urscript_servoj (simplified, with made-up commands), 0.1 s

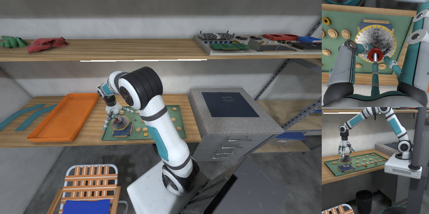R joints -10 25 98 0 56 5, 598 96 158, 0 0 -100, 100 9 0, 48, tips 0 -32 146, 110 -35 132, 19 26 147, -19 26 147, -113 -37 129. Torso joints 632. Base. Camera 8 139 781, 57 -42 -71, -59 -81 0
servoj([-0.1740, 0.4410, 1.7155, 0.0019, 0.9845, 0.0861])
rq_move(178)
set_thumb([0.000, -0.032, 0.146])
set_index([0.110, -0.035, 0.132])
set_middle([0.019, 0.026, 0.147])
set_ring([-0.019, 0.026, 0.147])
set_little([-0.113, -0.037, 0.129])
set_torso([0.632])
set_base([0.000, 0.000, 0.0000])

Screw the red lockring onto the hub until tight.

servoj([-0.1749, 0.4429, 1.7126, 0.0001, 0.9868, -0.3744])
set_thumb([0.000, -0.031, 0.146])
set_index([0.113, -0.037, 0.129])
set_middle([0.019, 0.026, 0.146])
set_ring([-0.018, 0.026, 0.146])
set_base([0.000, 0.000, -0.0004])
